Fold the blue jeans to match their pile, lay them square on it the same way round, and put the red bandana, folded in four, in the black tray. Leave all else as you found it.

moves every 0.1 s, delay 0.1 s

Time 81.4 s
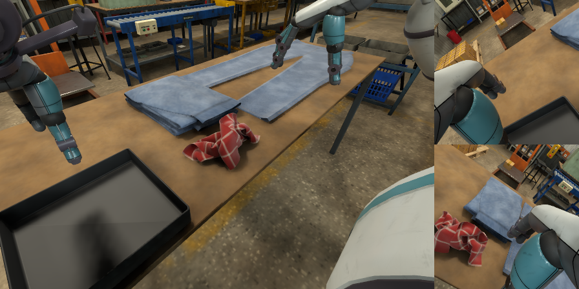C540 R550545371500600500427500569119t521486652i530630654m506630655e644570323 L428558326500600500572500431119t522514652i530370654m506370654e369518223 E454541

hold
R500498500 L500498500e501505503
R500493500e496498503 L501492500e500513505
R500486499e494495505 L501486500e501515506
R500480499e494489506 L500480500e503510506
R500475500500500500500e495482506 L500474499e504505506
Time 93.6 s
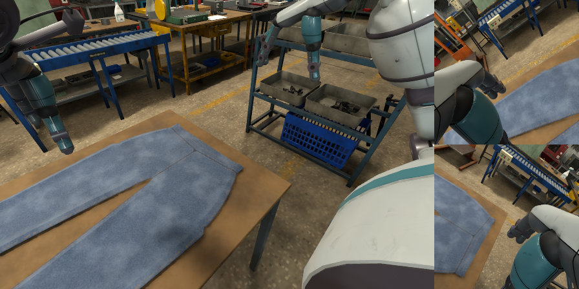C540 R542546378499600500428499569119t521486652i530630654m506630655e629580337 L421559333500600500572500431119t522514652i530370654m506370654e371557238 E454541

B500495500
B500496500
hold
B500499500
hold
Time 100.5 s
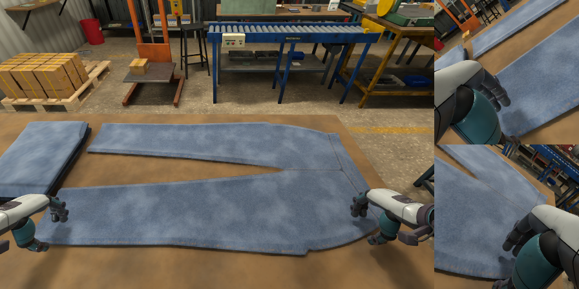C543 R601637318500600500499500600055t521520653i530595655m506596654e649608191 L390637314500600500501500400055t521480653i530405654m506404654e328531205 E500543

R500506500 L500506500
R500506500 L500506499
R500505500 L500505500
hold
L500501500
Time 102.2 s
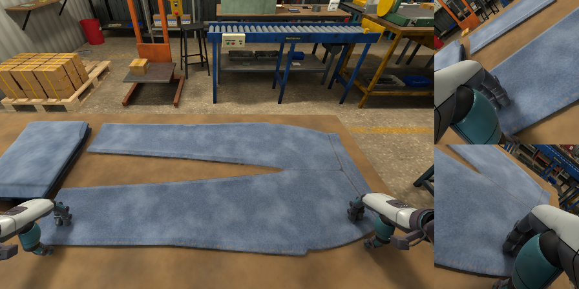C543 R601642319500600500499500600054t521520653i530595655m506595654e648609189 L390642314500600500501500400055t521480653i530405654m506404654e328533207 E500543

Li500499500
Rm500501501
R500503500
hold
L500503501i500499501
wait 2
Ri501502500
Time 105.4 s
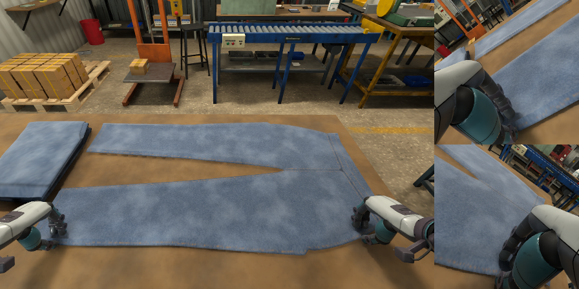C543 R601641318499600509499491600017t521534654i530573655m506570655e644611183 L390642314500600509500509400011t522463654i530432655m506431655e328532205 E500543

R500502501t500508499i500495500m500494500 Lt500492499i500506499m500506500
Ri500495500m500494500 Lt500493500m500505500
Rt500505500i500494500 Lt500493499
R500502500t500504500i500494499 Lt500492499
Rt500505500i500495499 Lt500491499
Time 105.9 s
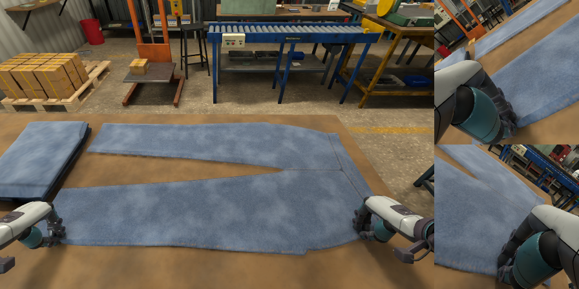C543 R601642318499600509499491600000t521544653i530566655m506562655e644612182 L390642314500600509500509400000t521457654i530438655m505438655e328532205 E500543

R500503501t500506500 Lt501485496i499509497m501505498
Rt500506500 Lt503472489i498518492m501510495
Rt500506500 Lt505459481i498527487m502514492
Rt500507499
Rt500507498i499497499m500498499
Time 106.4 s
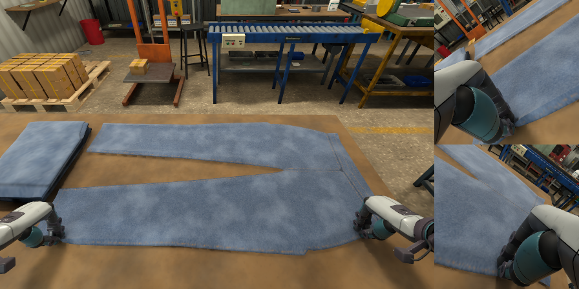C543 R601642318499600509499491600000t521548654i530563655m506561655e644612182 L391642314500600509500509400000t519454654i526437655m507440654e328532205 E500543

Rt502520493i499487495m500494497
Rt504532485i498479490m501490494
Rt505538481i498474487m501488493
hold
Rt505535483
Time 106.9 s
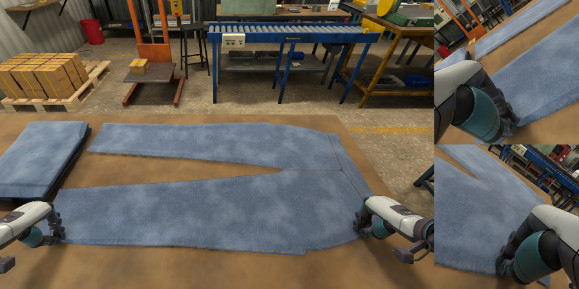C543 R601642318500600509499491600000t521553653i532562655m506559653e644612182 L390642314500600509500509400000t521454654i530439654m511440654e328532205 E500543

Ri497475488
R499500500 L500501500
R500497500 L500498500
R500493501 L500494501
R500490501 L499490501
R500488501 L499488501
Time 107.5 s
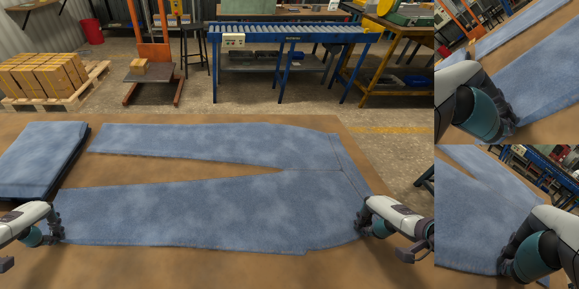C543 R601641318499600509499491600000t520553653i530563655m506558653e644611182 L390641314500600509500509400000t521454654i530439654m511440654e328531204 E500543

R500487501 L500487501
R500487502 L500487502
R500487502t501498501i500501500m499506501 L500487502
R500487502 L499487502
R500488501 L500488501
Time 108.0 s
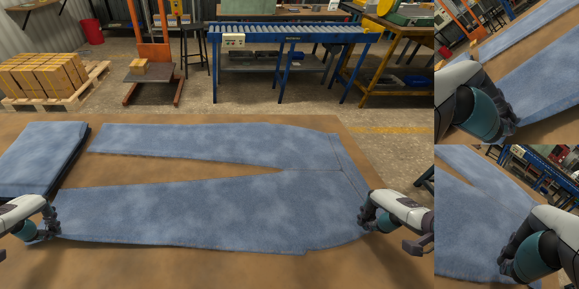C543 R601634319499600509499491600000t520553653i530563655m506559654e647610185 L390635315500600509500509400000t521454654i530439654m511440654e329529202 E500543

R500490501t501502499i499498498m500502500 L500491500
R500493500t502507497i499495497m500499499 L500493500
R500496500t502509497i499494497m500498499 L499496500
Rt503513496i499491497m500496499
Rt502507498i500494499m500498500
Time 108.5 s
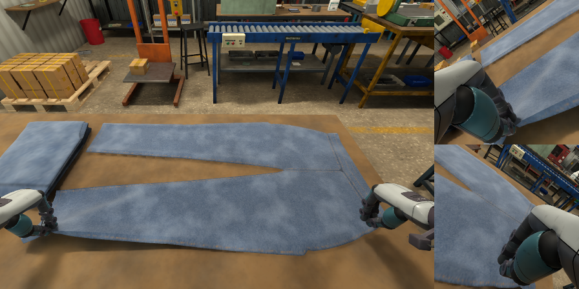C543 R601630319500600509499491600000t520552653i530565654m506564654e648608187 L390630315500600509500509400000t521454654i530439654m511440654e329527200 E500543

Rt501501499i500498499m501500500
Rt501499500i501499500m500501500
Rm500501500
Rt501503499i500498499m500499500
Rt501503499i500498499m500499500
hold
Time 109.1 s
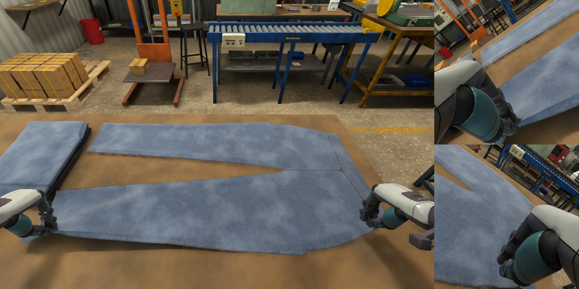C543 R601630319500600509499491600000t520551653i531565655m506564654e648608187 L390630315500600509500509400000t521454654i530439654m511440654e329527200 E500543

Rt501503499
R499500501t501500500i499500500m500502500
R499500502t500485502i501515502m500511501
R499501503t501466502i502534502m499534502
R498502503t501459500i500538500m500537501
R497502504499500500500t501468499i499526499m501527500
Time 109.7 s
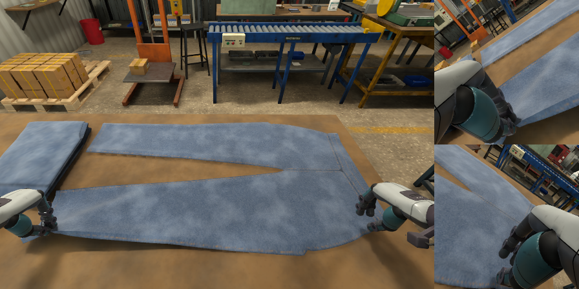C543 R601630320500600509499491600034t521531655i532587657m505584656e648608188 L390630315500600509500509400000t521454654i530439654m511440654e329527200 E500543

R497502505t500484498i498515498m501517498
R498502505499500500500i499506499
R498503505
R498503504499500500500
R498504504
